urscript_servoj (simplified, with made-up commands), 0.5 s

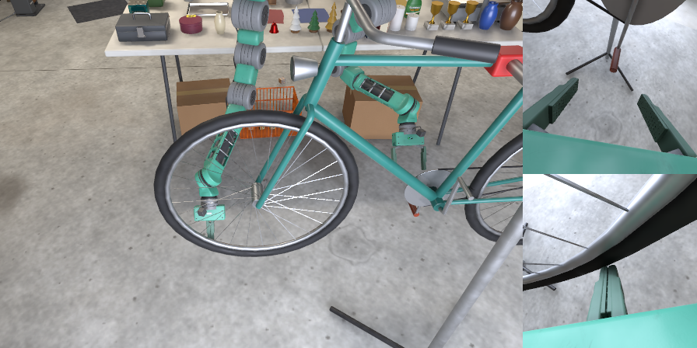R joints 23 3 24 47 36 -44 -25, 581 -416 481, 65 0 -76, -1 -100 0, 0. L joints 32 -45 24 114 44 -66 -22, 370 365 624, 70 0 -72, 0 -100 0, 104. Torso joints 115. Base. Camera 1510 -285 1700, -73 4 -69, 6 100 0
right: servoj([0.3981, 0.0448, 0.4164, 0.8234, 0.6218, -0.7632, -0.4438])
right: rq_move(255)
left: servoj([0.5602, -0.7778, 0.4153, 1.9821, 0.7741, -1.1509, -0.3775])
left: rq_move(0)
set_torso([0.115])
set_base([0.000, 0.000, 0.0000])

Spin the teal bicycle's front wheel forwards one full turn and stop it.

right: servoj([0.3390, 0.0639, 0.3966, 0.7945, 0.5741, -0.6965, -0.4001])
left: servoj([0.5546, -0.7683, 0.4179, 1.9753, 0.7710, -1.1513, -0.3699])
set_base([0.000, 0.000, -0.0001])
